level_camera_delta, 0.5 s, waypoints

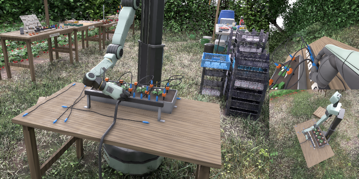R -26 602 1384, 64 52 57, 64 7 -77, 0, tips 24 43 127, 25 66 130, 8 54 76, -13 51 68. Base. Camera 1507, 1 38 93, 100 -3 0

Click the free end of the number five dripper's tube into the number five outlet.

R498514503501501501500t502524486i505477485m500499500r500499500 B500500499
